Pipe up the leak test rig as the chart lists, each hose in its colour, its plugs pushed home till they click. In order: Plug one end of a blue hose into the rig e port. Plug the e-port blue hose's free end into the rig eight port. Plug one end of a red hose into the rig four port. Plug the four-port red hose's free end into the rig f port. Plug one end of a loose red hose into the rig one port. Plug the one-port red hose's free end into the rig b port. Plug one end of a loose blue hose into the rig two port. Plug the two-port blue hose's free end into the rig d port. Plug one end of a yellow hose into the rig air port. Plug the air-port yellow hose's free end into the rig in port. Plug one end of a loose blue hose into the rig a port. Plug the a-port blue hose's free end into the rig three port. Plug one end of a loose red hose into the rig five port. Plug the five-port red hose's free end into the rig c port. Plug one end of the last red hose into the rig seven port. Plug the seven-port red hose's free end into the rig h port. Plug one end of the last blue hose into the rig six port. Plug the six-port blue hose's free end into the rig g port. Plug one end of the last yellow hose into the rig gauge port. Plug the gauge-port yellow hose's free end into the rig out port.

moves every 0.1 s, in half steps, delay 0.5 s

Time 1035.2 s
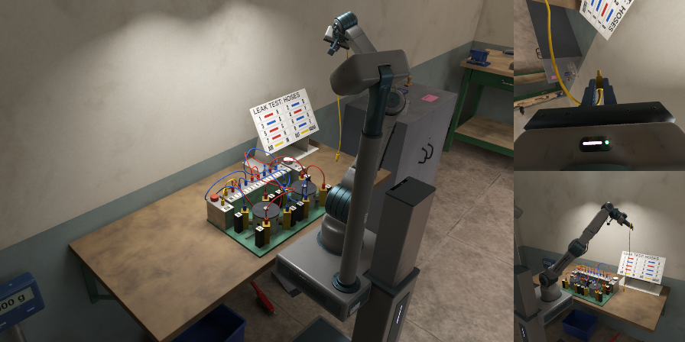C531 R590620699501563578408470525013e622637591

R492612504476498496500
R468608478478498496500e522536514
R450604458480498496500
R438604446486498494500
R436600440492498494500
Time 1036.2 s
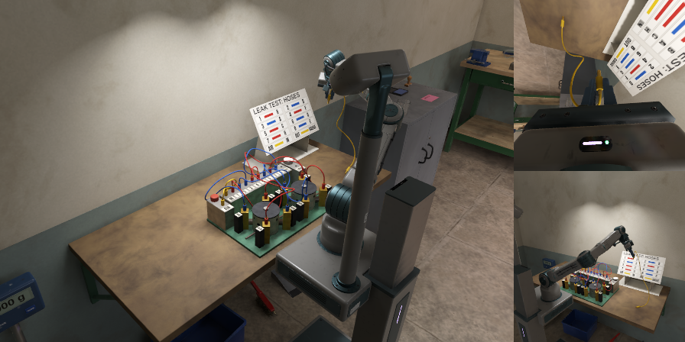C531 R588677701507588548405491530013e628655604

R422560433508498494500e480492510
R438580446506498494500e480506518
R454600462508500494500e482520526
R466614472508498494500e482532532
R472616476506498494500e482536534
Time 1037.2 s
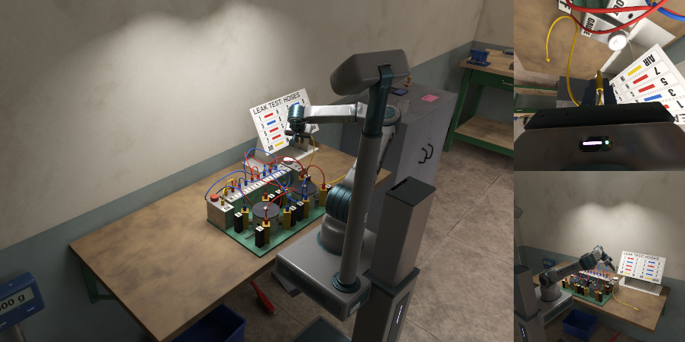C531 R556719674516580558404499528013e628659607

hold
hold
R500500502
hold
R500500500
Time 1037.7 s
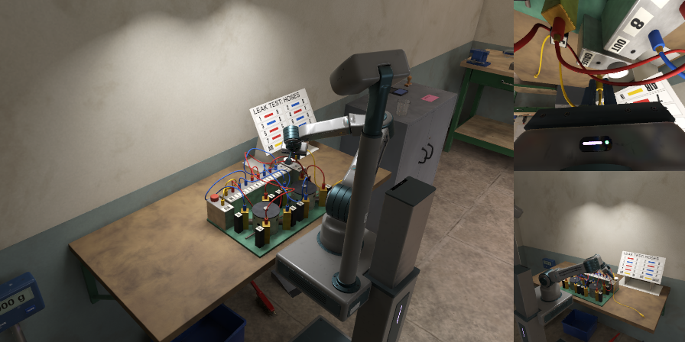C531 R553736671517579559404501527013e625667613

hold
hold
hold
hold
hold
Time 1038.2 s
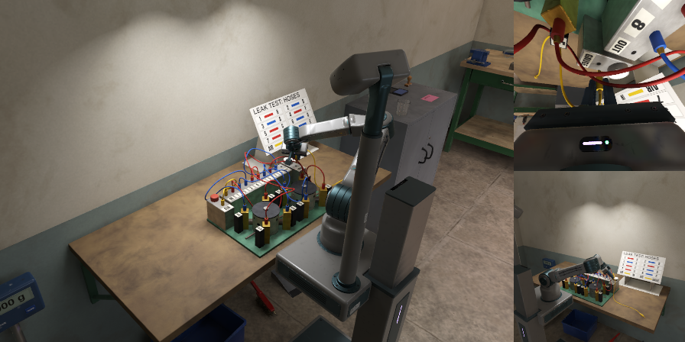C531 R553737672517579559404501527013e625668613

hold
hold
hold
hold
hold
hold
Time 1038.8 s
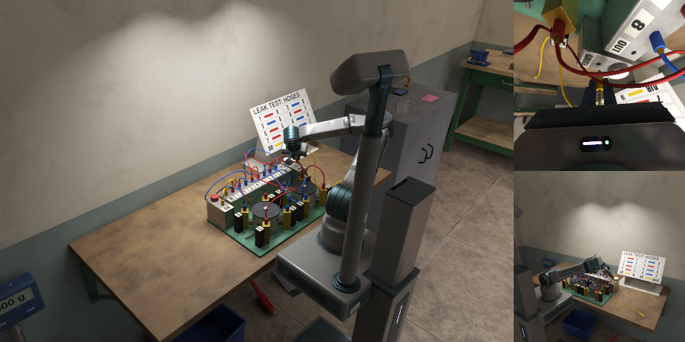C531 R553737671517579559404501527013e625668613

hold
R498506500504500500500
R498512500506498500500
R498518498506498500500
R500518498504500500500
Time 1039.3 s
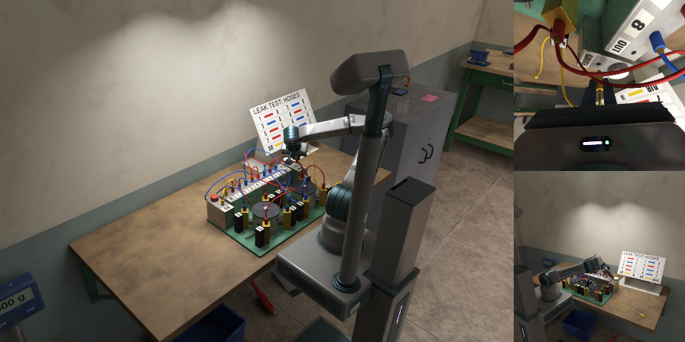C531 R553737671517579559404501527013e625668613

R500518500
R500516500
R500514500
R500516500
hold
hold
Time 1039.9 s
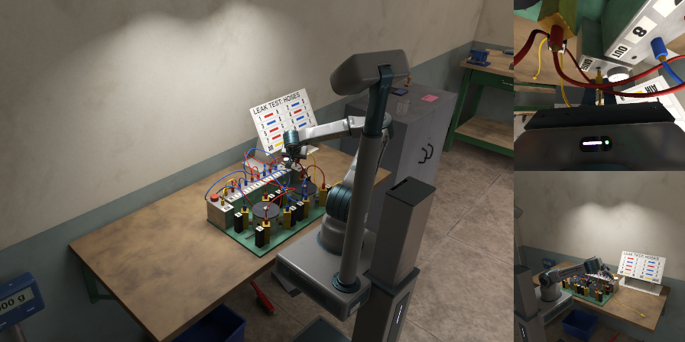C531 R553740671517576562404500527013e625669614

hold
hold
R500512502e502514504
R500522502e502518506
R500528502498500500500e502522508
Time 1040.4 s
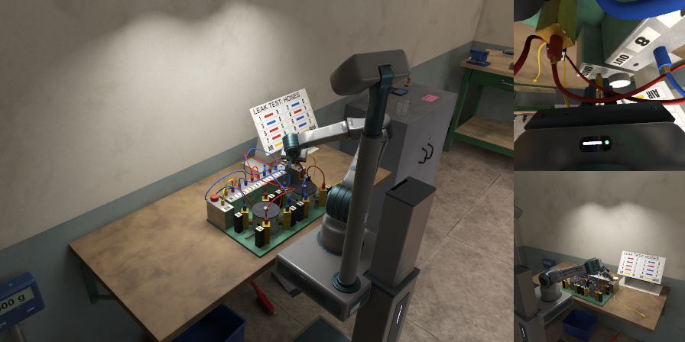C531 R553743671518576562404500527013e624670614

R500530504e502516506
R500524504
hold
hold
R500516502
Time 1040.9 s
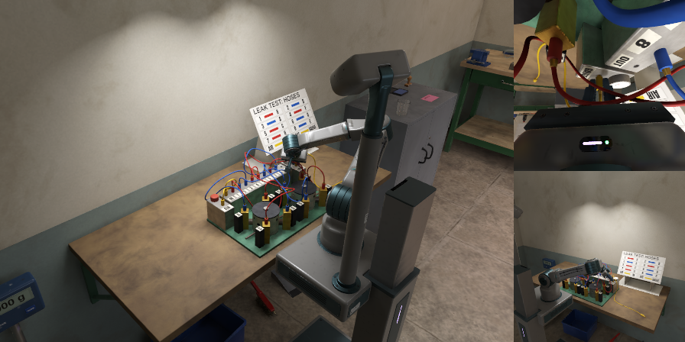C531 R553744671518576563404500527013e624672615

R500508500
R500502500496498502500
R500498500
R500496500498500500500
hold
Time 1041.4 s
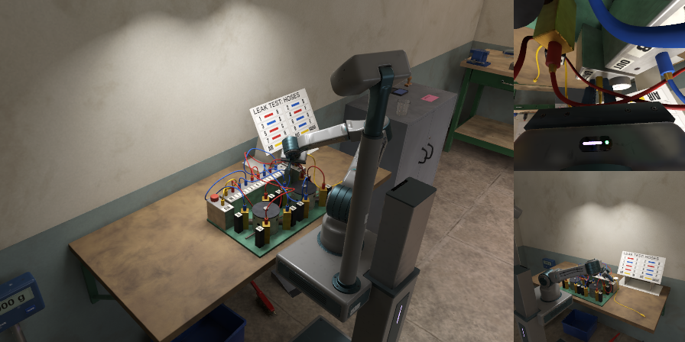C531 R553745671518575564404500527013e624672615

hold
hold
R500496500500500500514
hold
hold
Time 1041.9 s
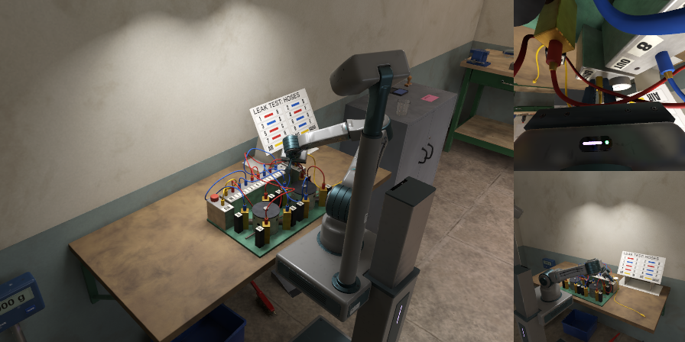C531 R553745671517576562404500527013e625671615

hold
R498496496
R496484488
R494462478e504480490
R492438468e504464482
R492418462502500500500e504452474
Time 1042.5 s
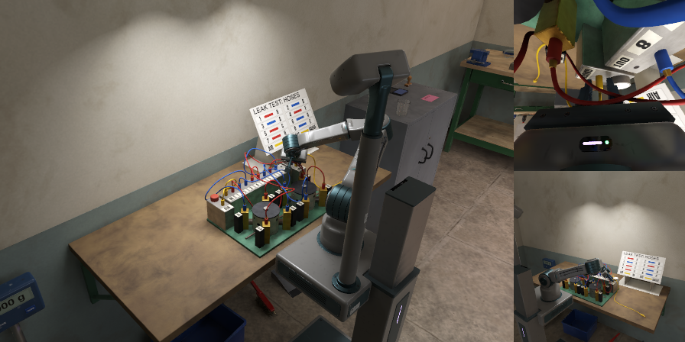C531 R553744671517576562404500527027e624671615

R494406460504498498500e504440466
R508412476512494494509e512446462
R530432502522486486500e522458460
R554460532530478480500e542476456
R574484555534472476500e558494454
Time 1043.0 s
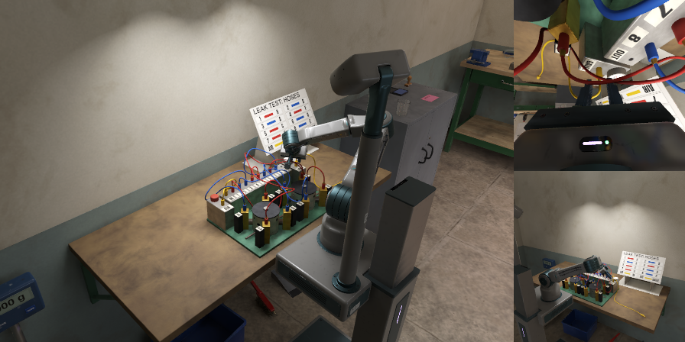C531 R552735666517576562404500527027e625667613

R586496565532468472500e570506450
R592500565526466470500e576512441
R596500555520464470500e576508429
R600500543514464470500e571502419
R600500533508464468500e561492416
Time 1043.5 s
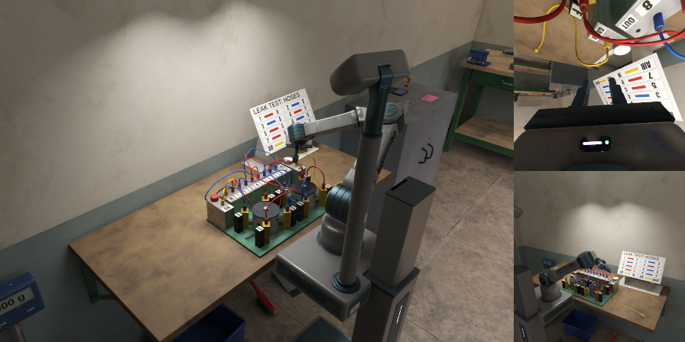C531 R558718666517563576402506516036e629655603

R596500529502464464500e543482420
R594502531496464460500e522466430
R594504535492464456500e494450446
R596506539486464450500e464430468
R596506541480464444500e430416492
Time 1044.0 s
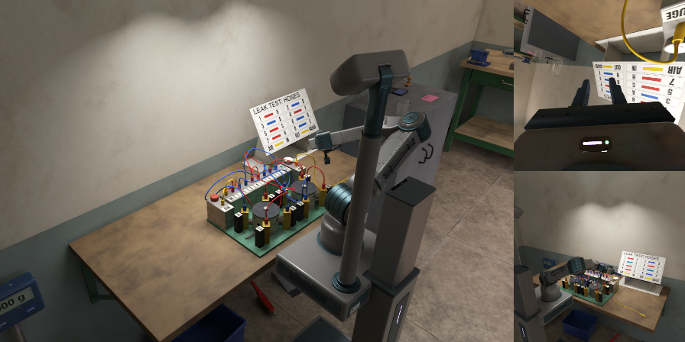C531 R583718680505545589405531490036e647657587

R588508539478468446500e404414515
R572512531478474452500e392426531
R560516524478478456500
R550520518478482458500
R540528514478484462500
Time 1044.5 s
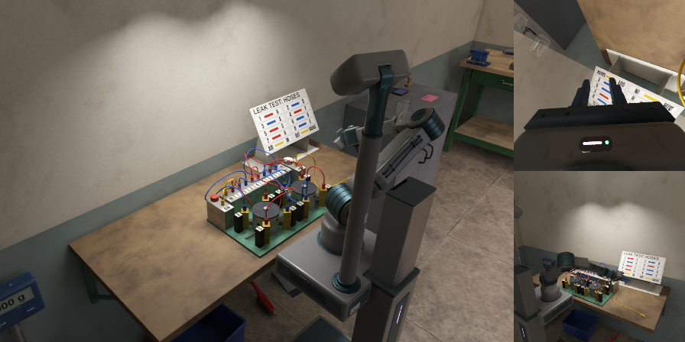C531 R607719689495551586431561460036e649647572

R532536508476484464500
R530542506474484464500e392502565
R532550506472484458500e398518569
R534564504466484450500e397536577
R536574504462482444500
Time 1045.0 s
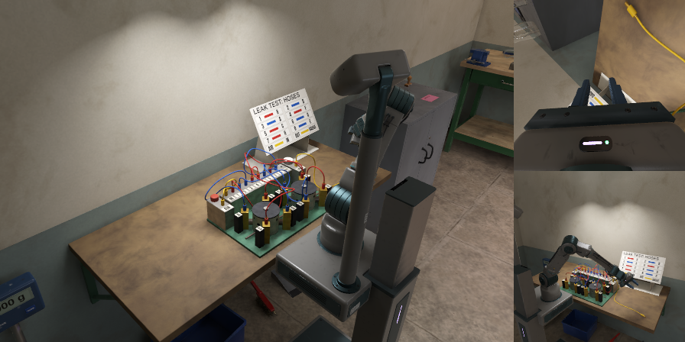C531 R623723696501567574470571436036e624630580

R540584504458478434500e377578593
R548594506451474420500e353614601
R546594508453476416500e347642595
R536584510461480424500e361654575
R524566506476486446500e400630549
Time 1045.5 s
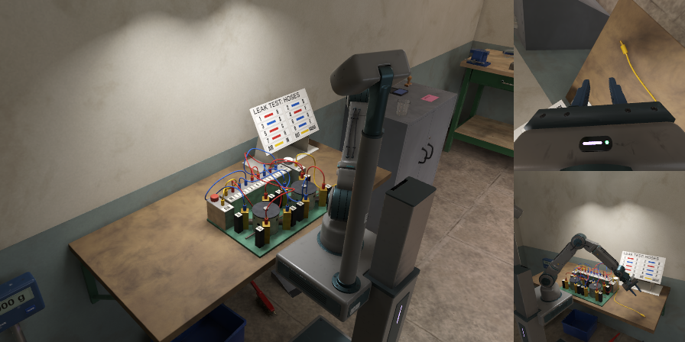C531 R631736697517581556505556417036e598632597

R516548500488492470500e444586526
R510530498496496488500e478544512
R506516496
hold
hold
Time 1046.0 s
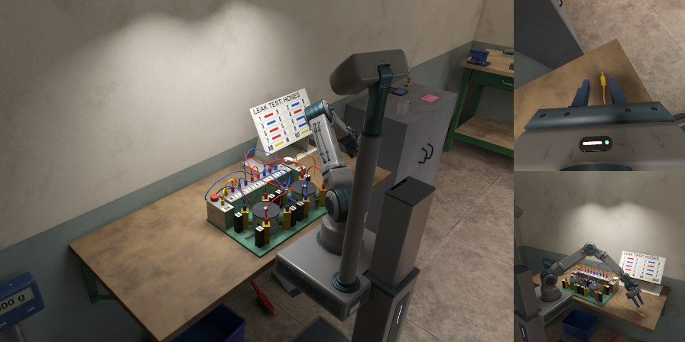C531 R641756699558574534544507411036e566659619

hold
hold
hold
R504514504498502502493
R508528508
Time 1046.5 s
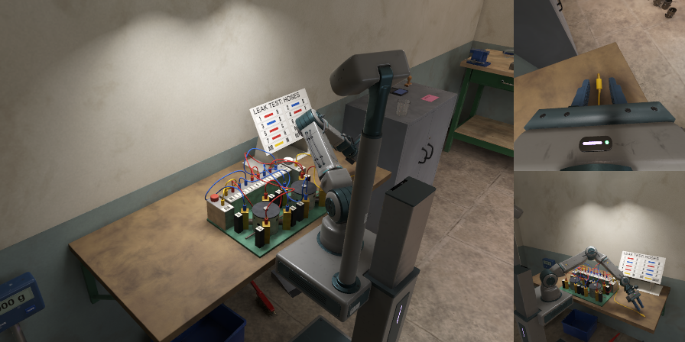C531 R642761699563569534547500412036e559670622

R510540510498502502500
R508540508
R504536506
R504530504
R502520502
R500512500
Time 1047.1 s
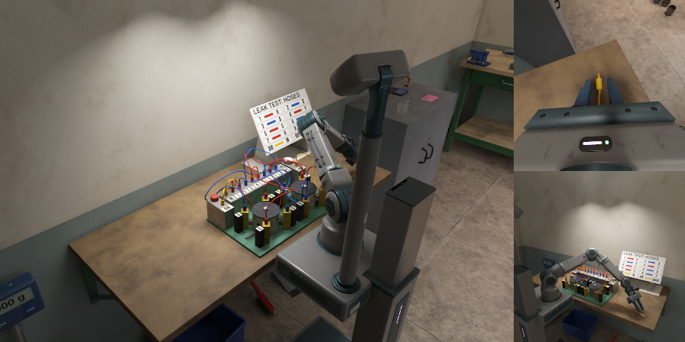C531 R643765700563570533546500411029e561673624

hold
R500502500
hold
R500500500500500502472
hold
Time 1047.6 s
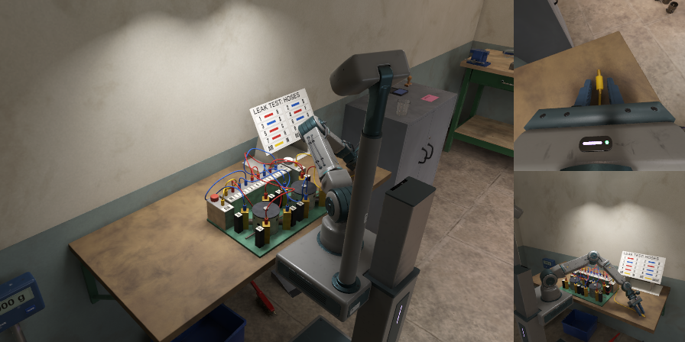C531 R644772701563571532546500411029e563679626

hold
hold
hold
hold
R500486498
R498470498498500500500
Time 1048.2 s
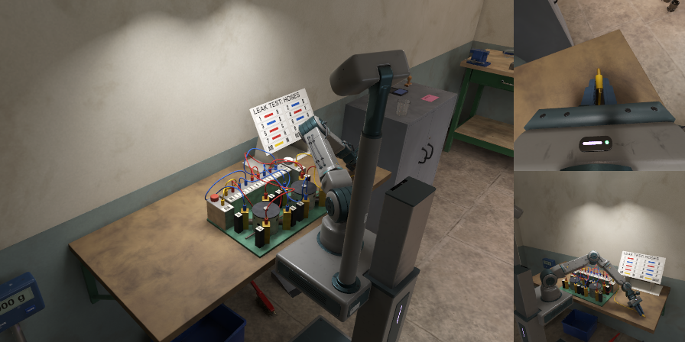C531 R644773701562571532546500411012e563679626

R488442496494500504500
R478422492488500512500
R464404488480500520500e540398466
R454396484474498526500e548398460
R444392482470496530500
R444390480470496530500
R442390480470496532500
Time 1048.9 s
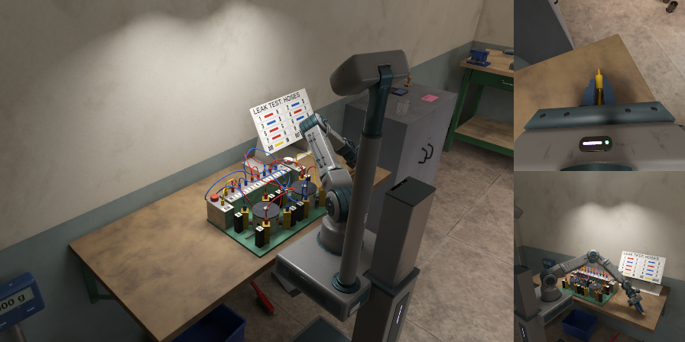C531 R643767701562572531546499411012e564674625

R438394480472496532500
R426412477472496534500
R410436473472496534500
R392466469472496534500
R378486465472496534500
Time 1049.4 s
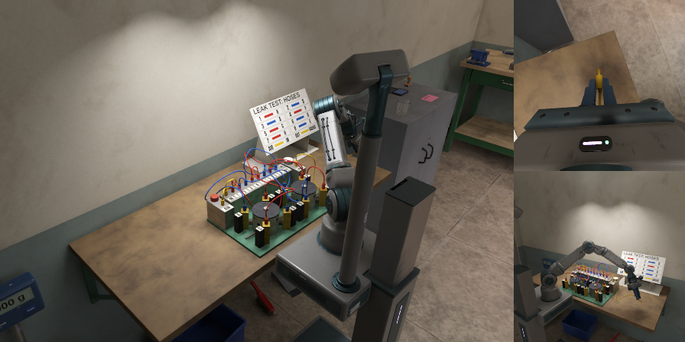C531 R632742697544588516549491413012e574651615

R370498463472496536500e486508504
R366502463474496536500
R366502463476496536500
R366500461476496538500
R368498461476496538500
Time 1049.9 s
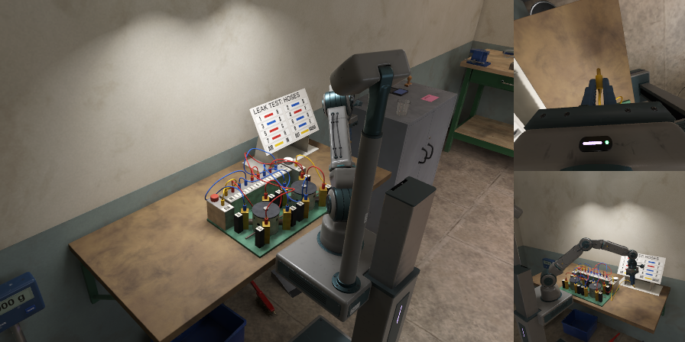C531 R612722691518598495556486418012e580644611

R368502463476496538500
R368508463478496538500
R372516465478496538500
R382530467480498538500e484528518
R394544473482498534500
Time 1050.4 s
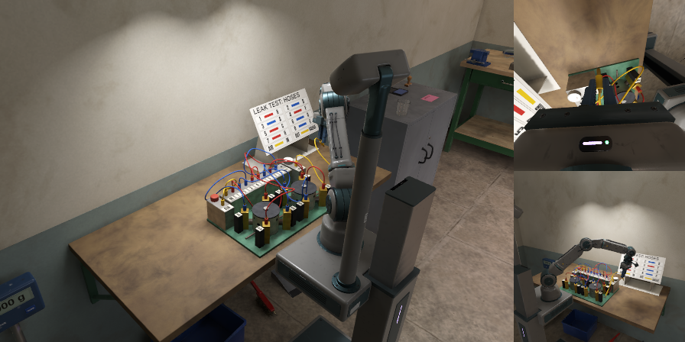C531 R579722682489596475563487423012e577645611

R420554479486498526500
R448554486490500518500
R476546492
R492532496
R498516498
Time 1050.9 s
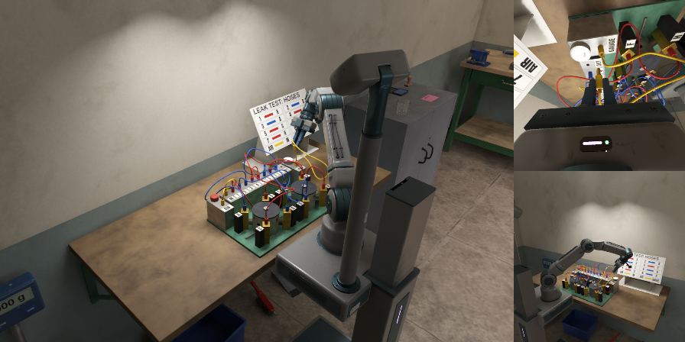C531 R548724673461582458569495427013e574649614

R500506500
hold
hold
hold
R500506498498500504500
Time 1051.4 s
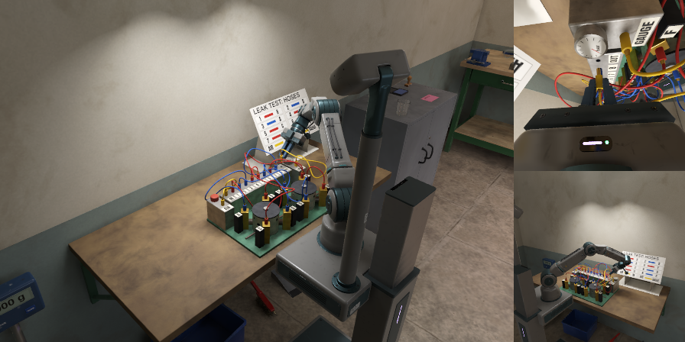C531 R536735670451572452569499428013e573656618

R500512498496500506500
R500518498
R500516500498502504500
R500516498500502502500
R502516500
R500516500
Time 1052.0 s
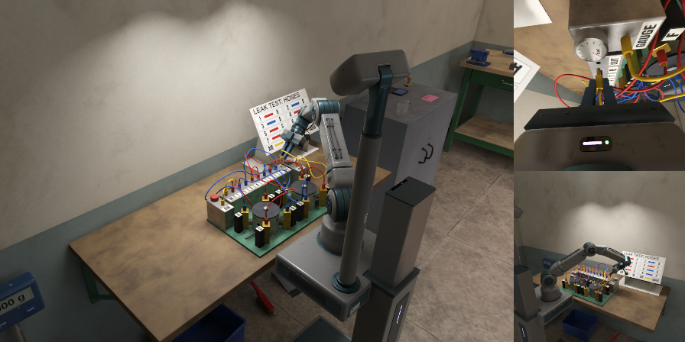C531 R536737670450572451569500428013e573657618

R500514500
R500512500
hold
hold
hold
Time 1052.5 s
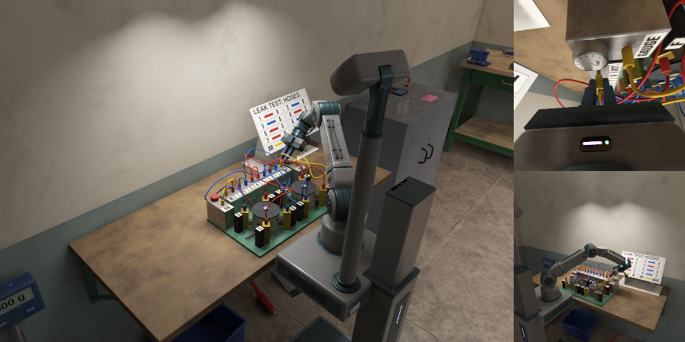C531 R536741670448570451569500427013e574659620

R498504500
hold
R500512500
R500522500
R500530498502500498500
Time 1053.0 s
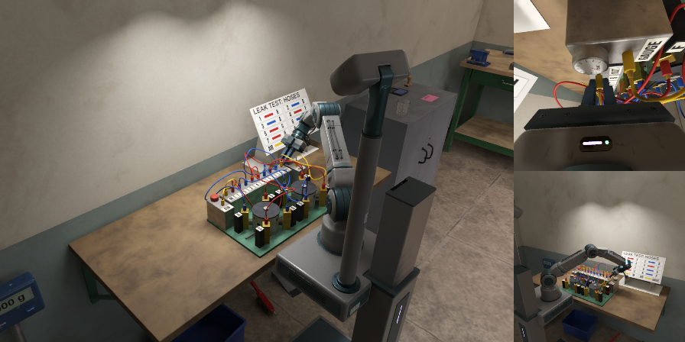C531 R536742670448570451569500427013e574660621

R498532498
R498526498
hold
hold
R498524498502500494500
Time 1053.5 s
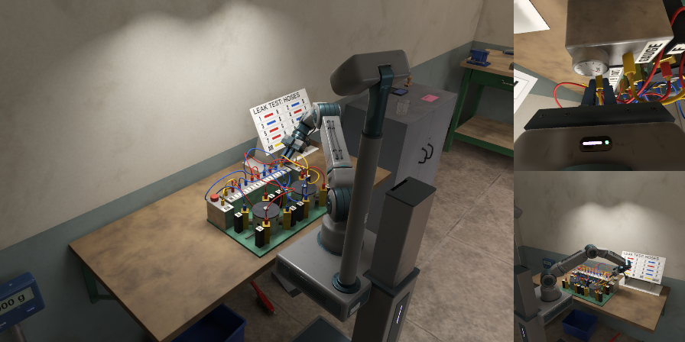C531 R536743670447569451569501427013e574661621

hold
R498522498
R500514498500500496500
R500506498500500498500
R500500500
R500496500
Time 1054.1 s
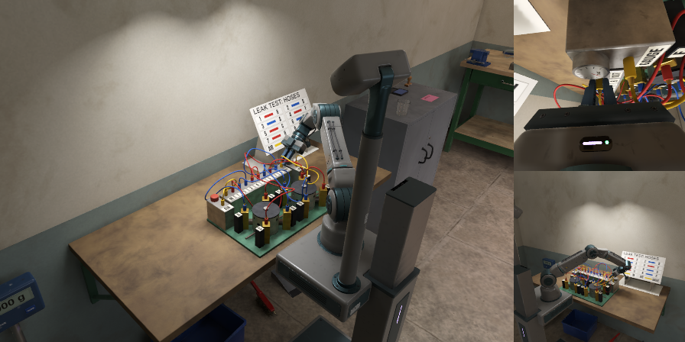C531 R536744670447569451569501427013e575662621

hold
hold
R500498500
R500508500
R502518500502500498500
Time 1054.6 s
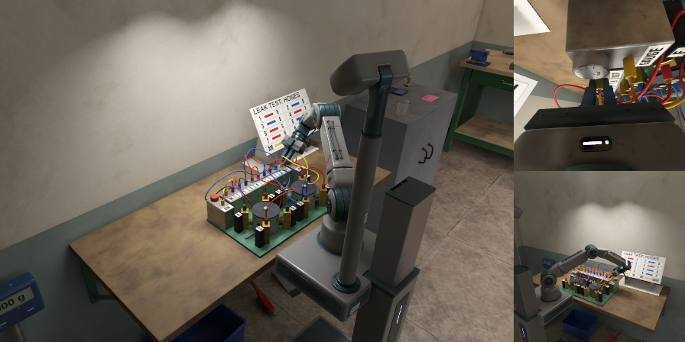C531 R536744670447570451569501427013e575661621

R500522500
R500526500
R498528498
R496528496
R496528496
R498530498
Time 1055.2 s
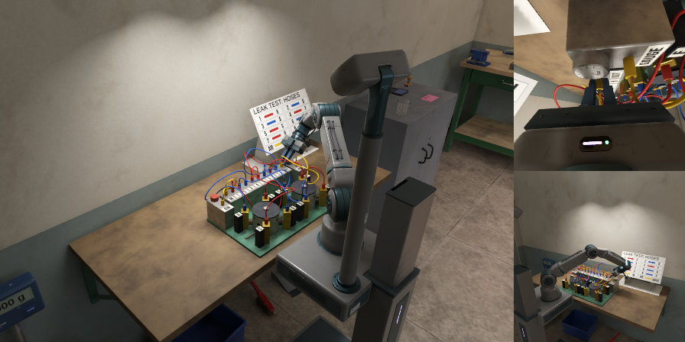C531 R536744670448570451569501427013e574661621

hold
R498528498
hold
hold
R498518498500500496500
R498510498
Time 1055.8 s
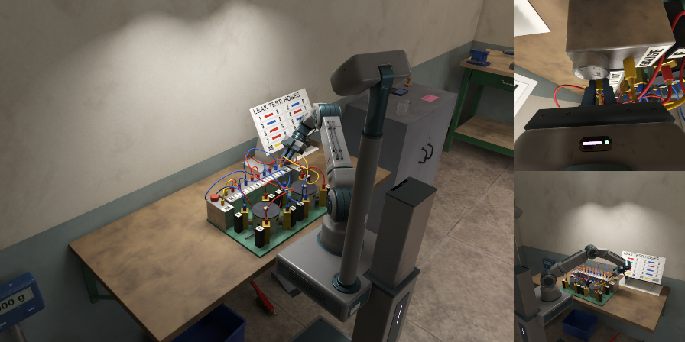C531 R536744670447570451569501427013e575662621

R500502498500500498500
R500498500
R500496500
hold
hold
R500496500500500500514
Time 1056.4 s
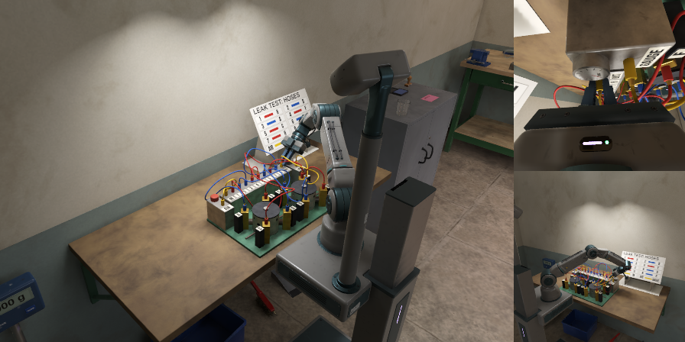C531 R536745670448570451569500427013e575662621

hold
hold
hold
R504496502
R508486506
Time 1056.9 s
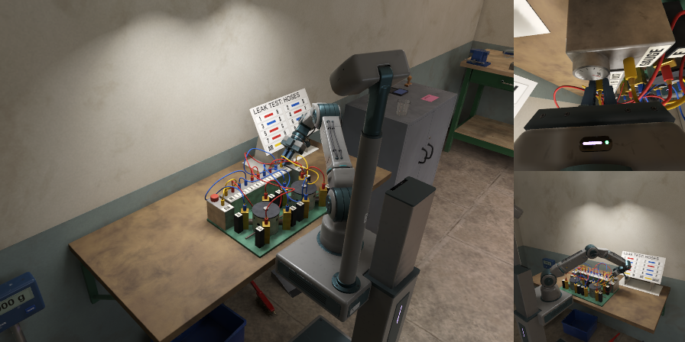C531 R536745670448570451569500427018e574661621

R516468514
R524448522
R530426526
R532408524e510488496
R532402512498500500540
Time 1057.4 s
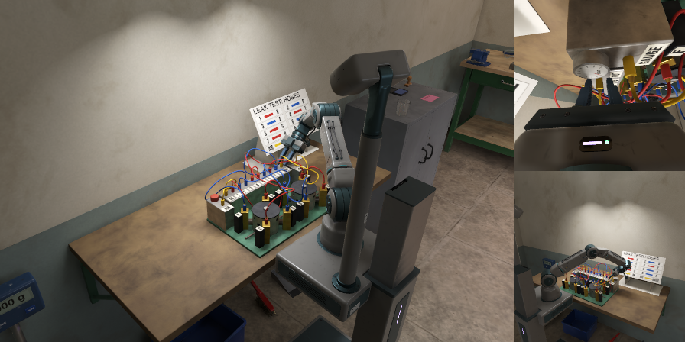C531 R536743670448570451569500427027e574661621

R530404494498500500540
R530410472498500500540
R528418452500500500540
R524434446500498500540
R516454456500498500512
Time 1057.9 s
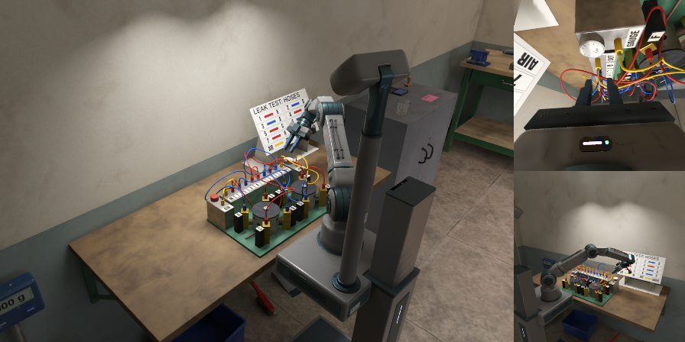C531 R543727676448570451569500427027e577659620

R510476474500500502500
R504490488
R502498496500500500500
hold
hold
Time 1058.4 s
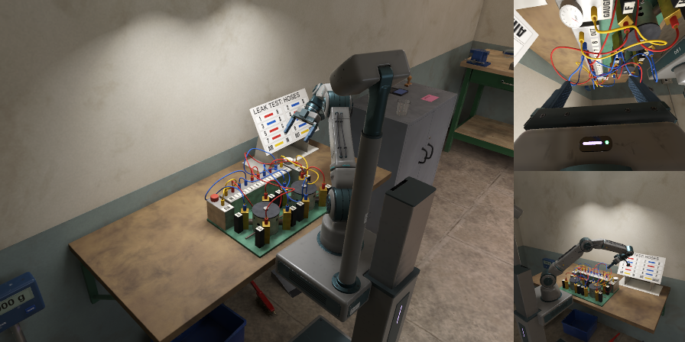C531 R550707667448570451569500428110e581645611

hold
R518500498500504500500
R538500498500508500500
R570500494502514498500
R594502491502518498500
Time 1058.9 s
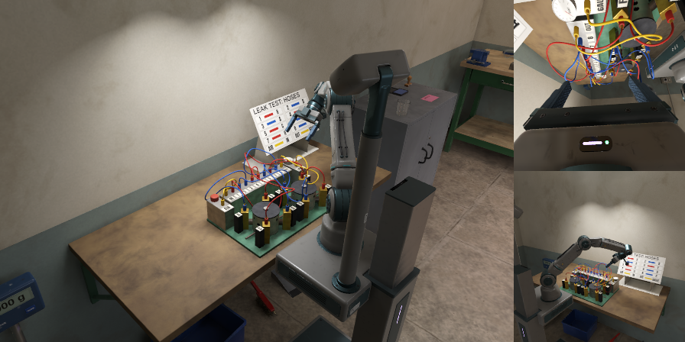C531 R550705665448570451569500427110e581640608

R614502489502522498500
R622500489500524498500
R622500489500524498500e544490484
R622500489502524498500
R620502489502524498500
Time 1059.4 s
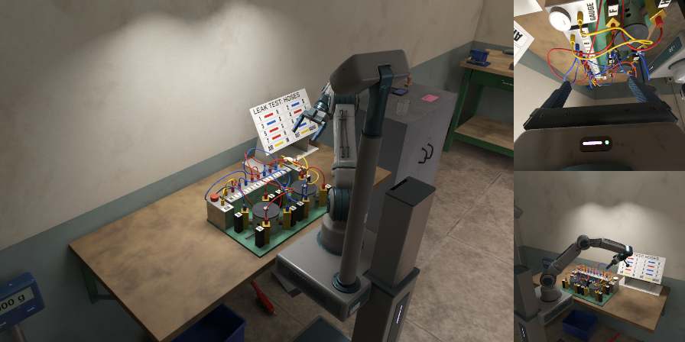C531 R560705664445571455564500423110e584639606

R624500489500524498500
R622500489500524500500
R622500489500524500500
R620504489500524500500
R618512491500524500500
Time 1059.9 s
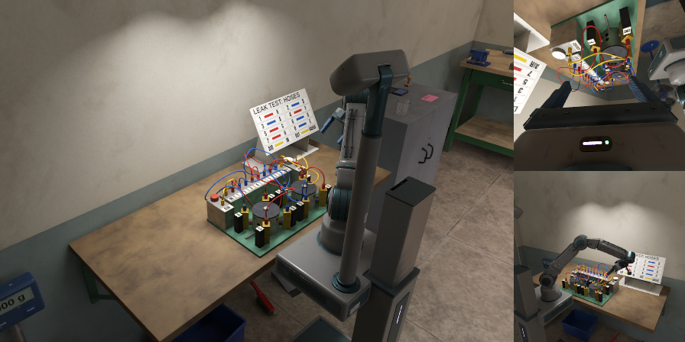C531 R590705661438572468546501411110e596635601

R606532491500524502500
R596552493500524502500
R580572495498522504500
R568580496498520502500
R550568496500516502500
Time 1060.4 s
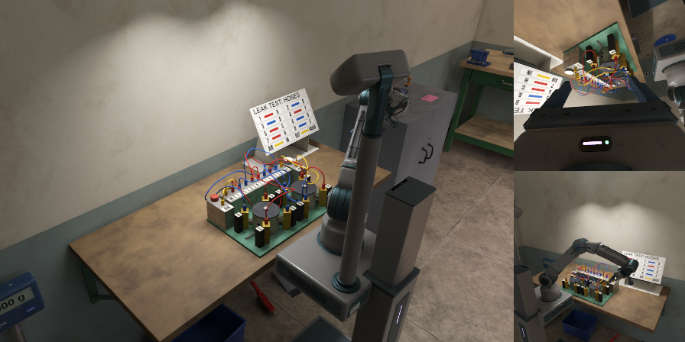C531 R621705658433572482527501404110e610638599

R532546498500512500500e520524508
R514522500500506500500e506514508
hold
R500500500
R500500498
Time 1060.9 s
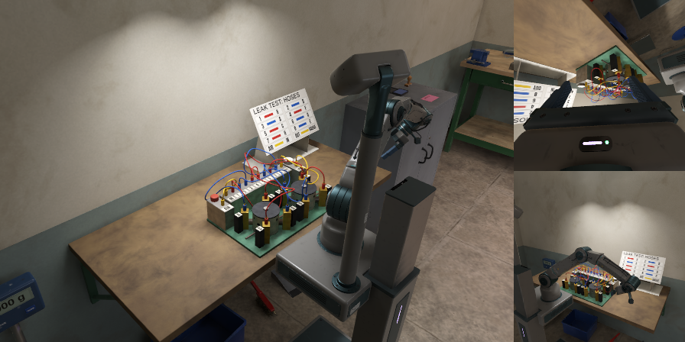C531 R642721657429570494508500400110e625648600

hold
hold
hold
hold
hold
